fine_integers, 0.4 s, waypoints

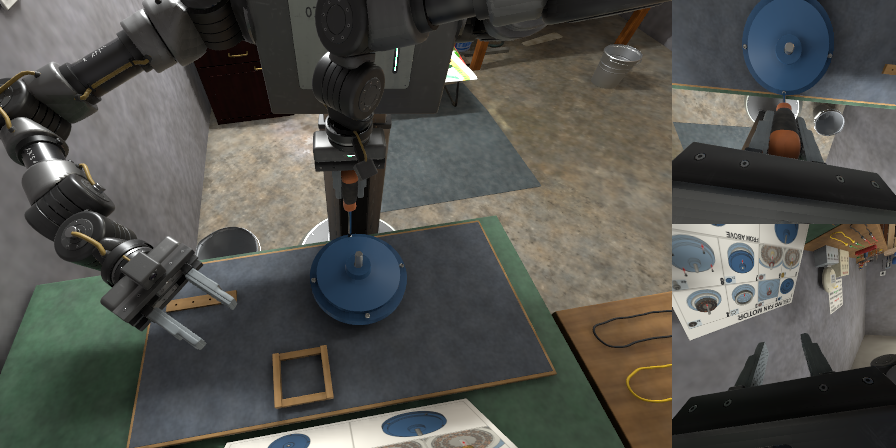R 600 -167 276, 47 88 -6, -88 47 0, 46. L 331 -4 212, 0 0 -100, 7 -100 0, 29. Base. Camera 736 9 672, -58 -6 -81, -5 100 -4
60039,-16676,27580,-8713,14573,8231,4646,33063,-357,21185,-31373,-1171,-33,2887,0,0,0

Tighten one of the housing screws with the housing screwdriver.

60149,-16651,27473,-8709,14583,8234,4646,33234,-343,20769,-28457,13355,-127,0,1,0,-2
